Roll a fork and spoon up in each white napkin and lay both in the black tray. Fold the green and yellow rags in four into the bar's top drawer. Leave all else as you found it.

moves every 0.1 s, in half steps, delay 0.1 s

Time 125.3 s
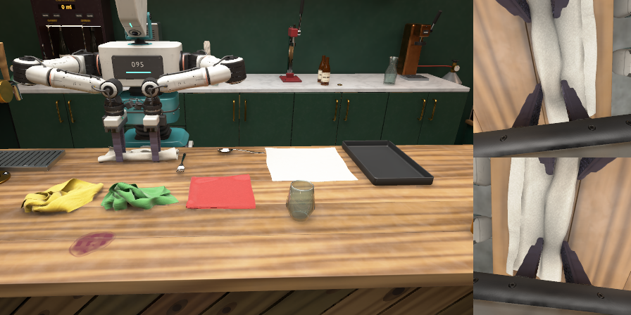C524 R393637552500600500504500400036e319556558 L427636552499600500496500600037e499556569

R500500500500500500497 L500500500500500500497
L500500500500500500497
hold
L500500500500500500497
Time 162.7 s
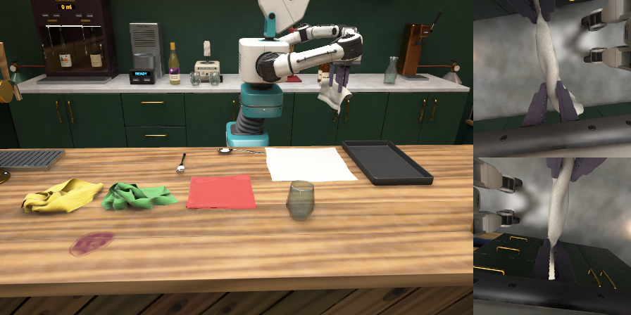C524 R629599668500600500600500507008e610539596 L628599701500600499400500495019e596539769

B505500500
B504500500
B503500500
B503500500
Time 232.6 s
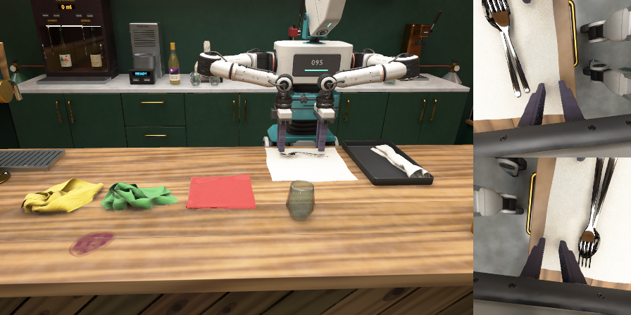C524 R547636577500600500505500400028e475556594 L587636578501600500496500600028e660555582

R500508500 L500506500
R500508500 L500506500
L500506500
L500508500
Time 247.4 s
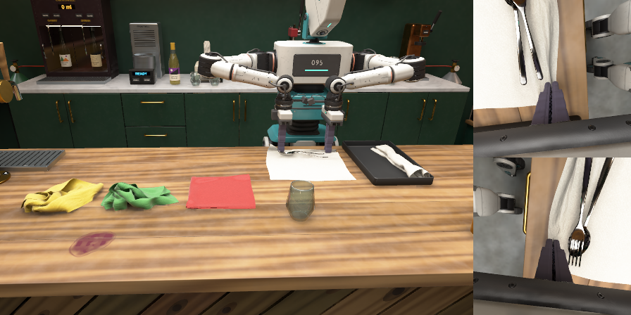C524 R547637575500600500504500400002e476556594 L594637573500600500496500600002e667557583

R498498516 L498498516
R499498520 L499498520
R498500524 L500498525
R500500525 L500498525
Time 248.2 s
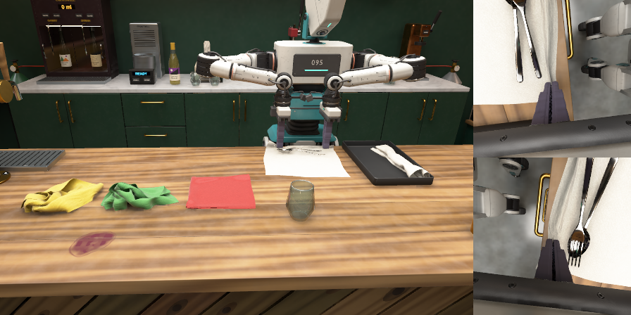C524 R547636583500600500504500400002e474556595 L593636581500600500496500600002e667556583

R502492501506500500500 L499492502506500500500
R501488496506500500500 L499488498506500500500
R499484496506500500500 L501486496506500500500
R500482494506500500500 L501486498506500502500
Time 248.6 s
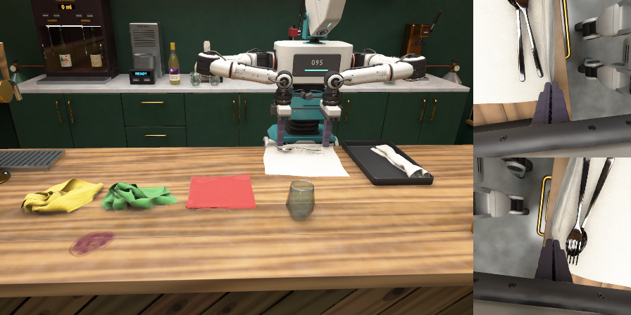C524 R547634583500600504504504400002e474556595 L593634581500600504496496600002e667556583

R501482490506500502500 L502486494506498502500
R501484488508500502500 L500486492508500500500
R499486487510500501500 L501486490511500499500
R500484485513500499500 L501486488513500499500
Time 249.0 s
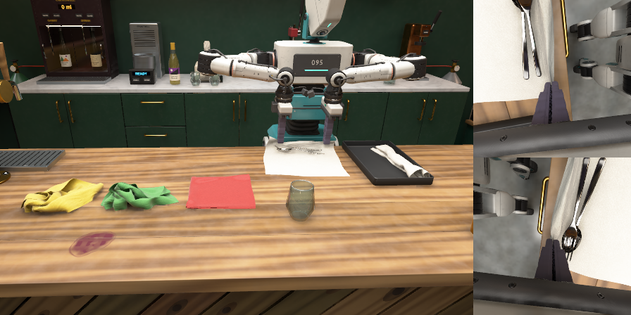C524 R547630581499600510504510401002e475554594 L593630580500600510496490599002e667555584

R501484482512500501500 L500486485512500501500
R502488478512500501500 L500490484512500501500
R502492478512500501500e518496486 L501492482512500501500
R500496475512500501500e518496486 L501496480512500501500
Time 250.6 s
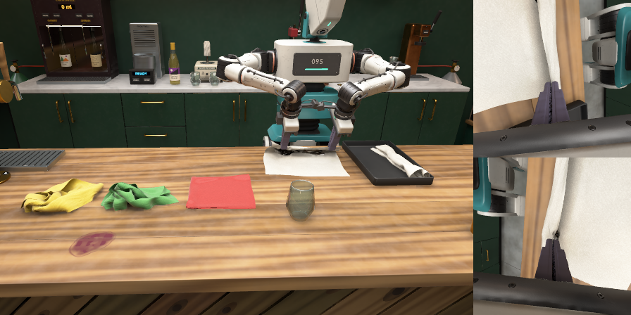C524 R548627560498590544503544410002e494557582 L594629562498590544496456590002e653563581

R500512484502500501500 L502514486
R500514484502500501500 L501516488500500500500
R500514485502500501500 L501516488502500501500
hold
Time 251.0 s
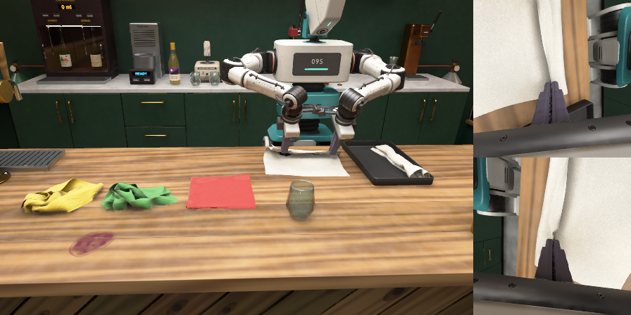C524 R548630557498588547503547412002e498559580 L594633559498589546496454589002e648565580

R501502498
L500500500
hold
hold
R499496502500500500520 L498498501500500500520
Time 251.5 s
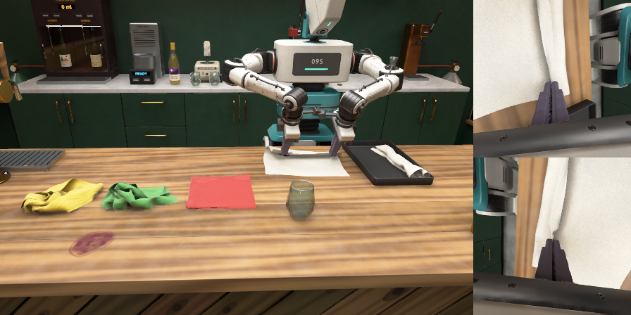C524 R548631556498588547504547412002e499560580 L594633558498588547496453588002e647566581

R501494502 L498494501
R502494501 L499494502
R502496501 L499496502
L500498500
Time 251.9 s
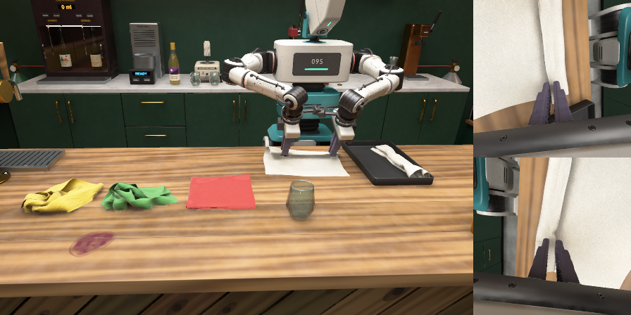C524 R548630556498589546504547412022e499560580 L594633558498588547496453588019e647566580

hold
hold
R500498500
R499496496498500499503 L499496496498500499500
R500492492496500499504 L500492492496500499504
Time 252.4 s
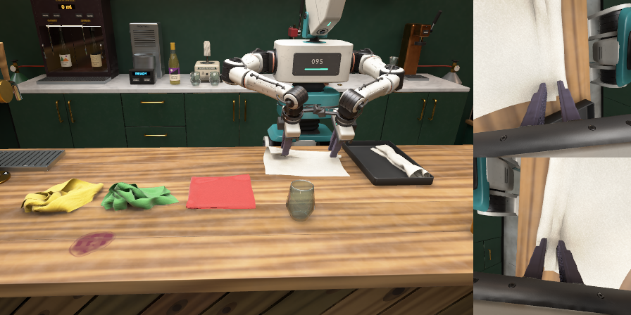C524 R548629556498589546504547412022e499559580 L594632558498588547496453588022e647565580

R502488486494500498500 L500486485494500500500
R501484480494500498506 L499482479494500500506
R500484477494500500500 L500480475494500500500
R500486475494500500503 L500482475492500500509
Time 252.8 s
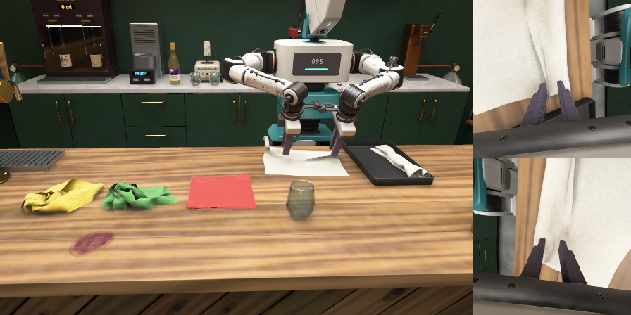C524 R548626553499590543504543410028e499558580 L594629554498590543496457590028e647563580

R502490469487500501500 L499486471486500498500
R501494463480500499500 L499490465482500499500
R502496459478500498500e493482504 L499490458478500498500e503476503
R501496457478500498505 L498490454478500498505e499476502
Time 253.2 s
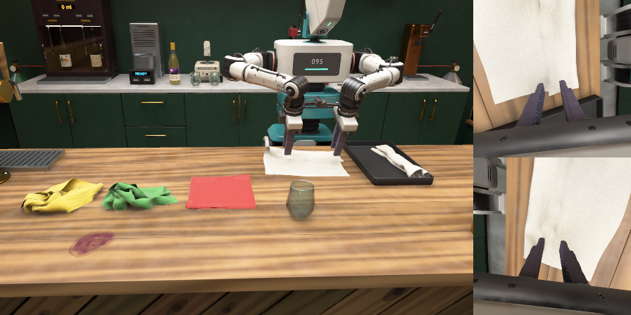C524 R548624545499595532504532405031e500556580 L594626547499595532496468595031e646560580

R501498457477500500500 L495492455477500500500e500482500
R501500457477500500500 L495498457477500500500
R502504461482500499500 L496502462482500499500
R503506466486500498500 L497504466486500498500
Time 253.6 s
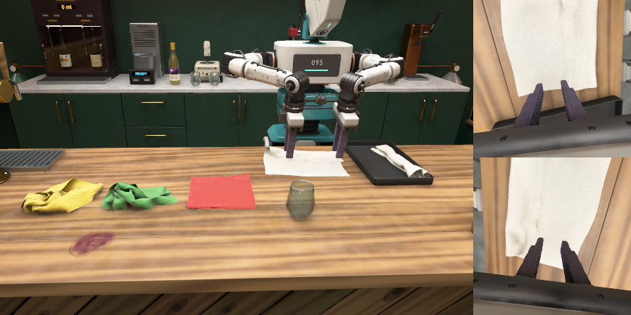C524 R549624536499599516504516401036e499553580 L593625538499599516496484599036e646556581

R502514469488500499500 L494512469488500499500
R502518469488500499503 L492518469487500501503
R501522471488500499500 L491522471487500501500
R500524475488500499500 L493522473488500499500
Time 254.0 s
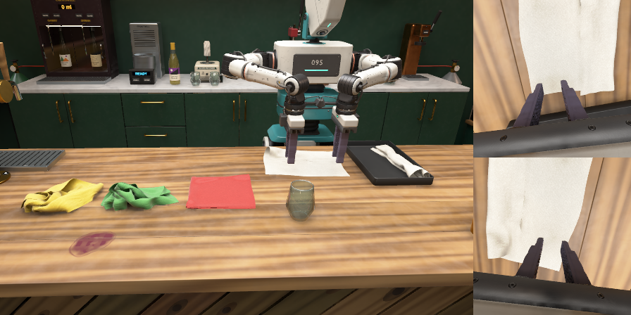C524 R549627529500600507504507400036e499554580 L591628531500600506496494600036e644557581

R500516485492500500500 L494514484
hold
L500500500
hold
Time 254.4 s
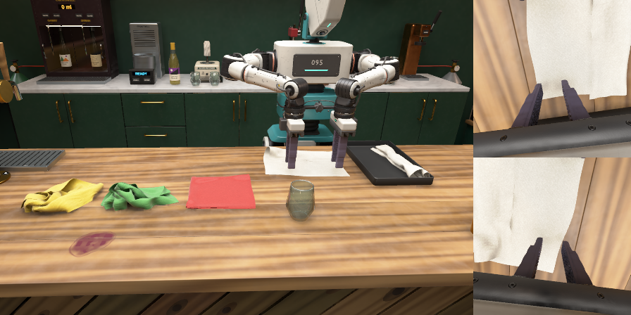C524 R549630526500600502504502400039e499556580 L590630528500600502496498600039e642558581

hold
hold
R496508499 L499508498498500499500
R494516500 L498516493
R492520500498500499500 L496520491498500501500
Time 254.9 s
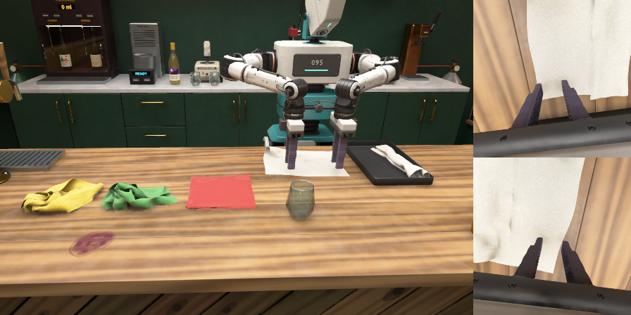C524 R549631526500600502504502400039e498556580 L590631527500600501496499600039e642558581

R492518500 L496518491
R491518502498500501500 L498518493498500499500
R491516502e496500501 L496516493498500499500
R494510500e498494501 L497510495
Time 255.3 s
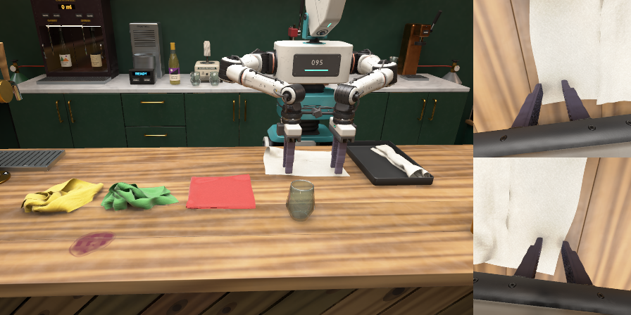C524 R547635526500600500504500400039e497558581 L590635526500600500495500600039e640561581

Re500498500
R502500501
hold
hold
R500504500 L500502500
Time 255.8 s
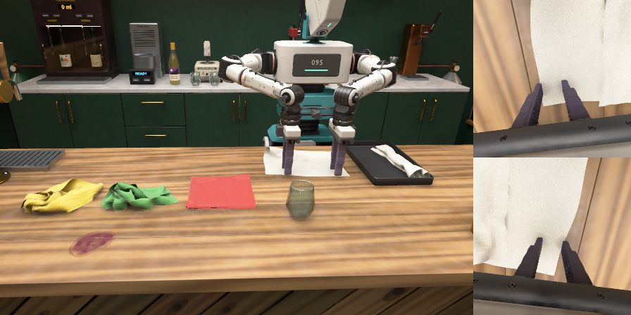C524 R547636526500600500504500400039e496557581 L589636525500600500495500600039e640562581

R500508500 L500506500
R500508500 L500508500
R500508500 L500508500
R500510500500500500497 L500508500
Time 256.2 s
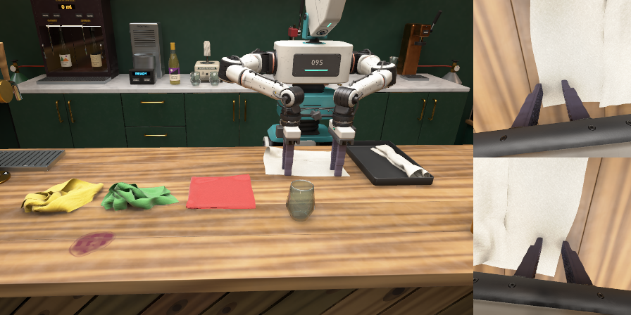C524 R547637526500600500504500400039e496558581 L589637525500600500495500600039e640562581

R500512500 L501508498500500500497
R500510500 L501508498500500500496
L501508498500500500509
hold
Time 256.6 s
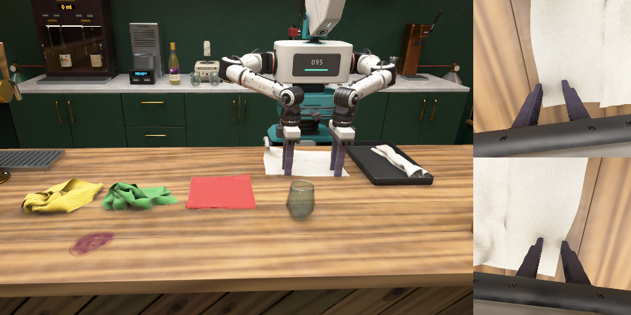C524 R547637526500600500504500400036e496558581 L589637525500600500496500600039e639562581

R500510500500500500497 L501508498500500500497
R500508500 L500508500
R498508501
hold
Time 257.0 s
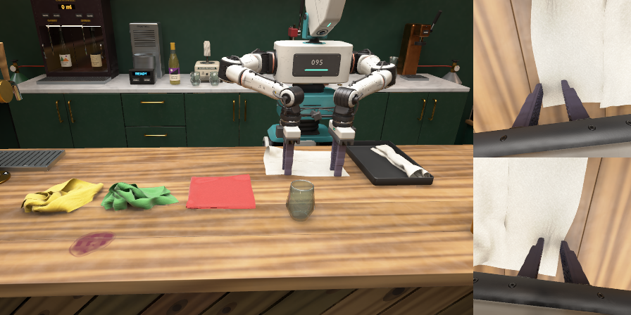C524 R547637526500600499504499400033e496558581 L589637525500600499496500600038e640562581

hold
hold
R499510502
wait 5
L500506500
hold
L500508500
hold
hold
hold
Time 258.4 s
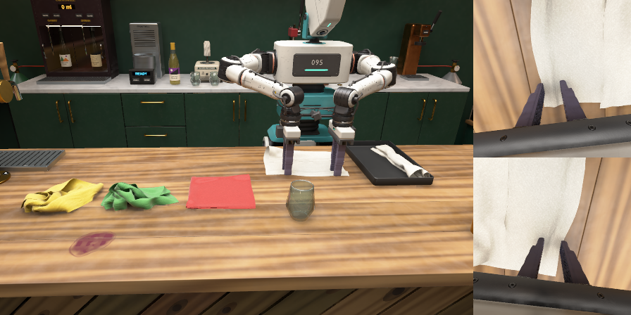C524 R547637527500600499504499400033e496558581 L589637525500600499496501600032e640562581

hold
hold
hold
hold
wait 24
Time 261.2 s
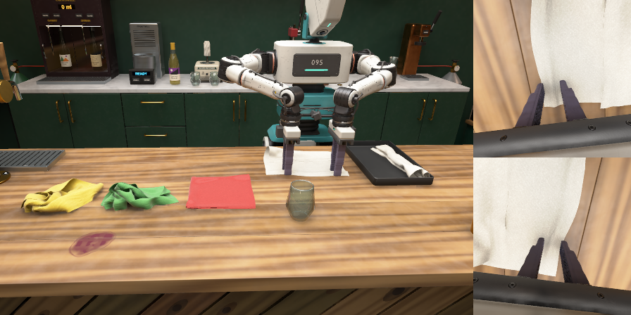C524 R547637527500600499504499400033e496558581 L589637525500600499496501600032e640562581

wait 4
R498510501502500501495 L500508500500500500495
R499510504 L501508502
R498510506500500500490 L501508504500500500490
R498510508 L500508506
R498510508502500501494 L500508506500500500492
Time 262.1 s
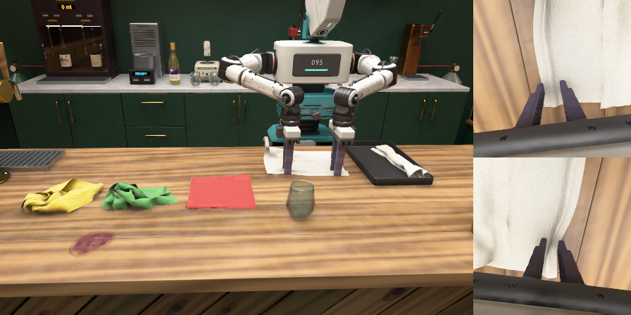C524 R547637527500600499504499400023e496558581 L589637526500600499496501600024e641562581

R498510508 L500508506
R497510510502500501494 L500508506502500501495
R497510512 L500508508
R497510510502500501497 L500508508501500498497
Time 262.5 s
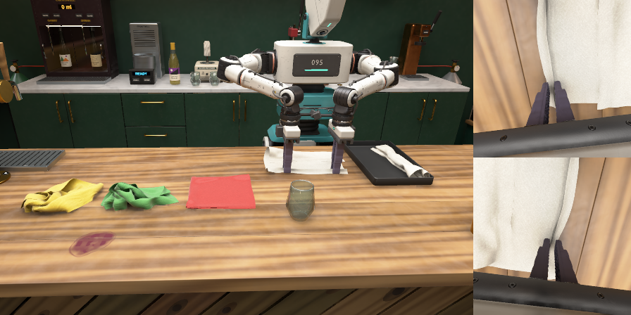C524 R547637528500600499504499400011e495558581 L589637527499600499496501600012e642562580

R498510508 L498510508
R498510508502500501495 L498510506502500501495
L498508506
R497510505
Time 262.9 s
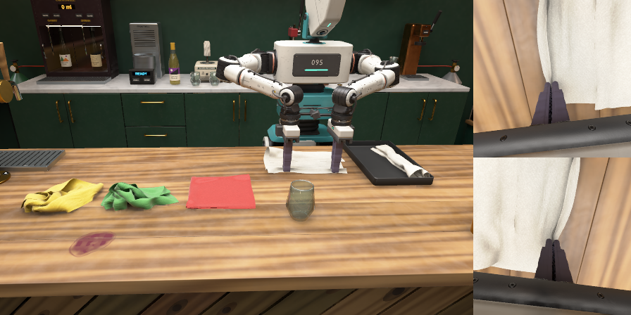C524 R547637530500600499504499400002e494558582 L589637528500600499495501600002e643562580

L499510504
hold
hold
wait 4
R497498505 L500496508
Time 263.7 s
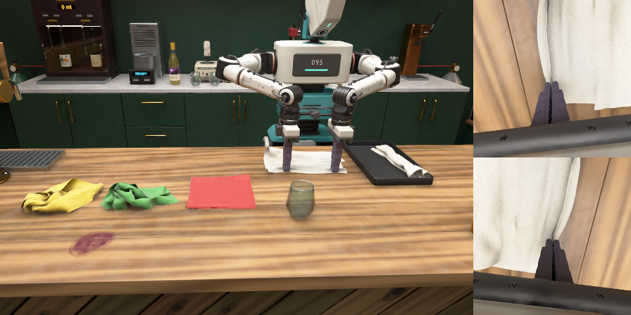C524 R547637530500600499504499400002e493558582 L589637528500600499495501600002e643562580

R497486510 L499484512
R499474512 L499472512
R499468512 L500466515
R498466514 L500466516
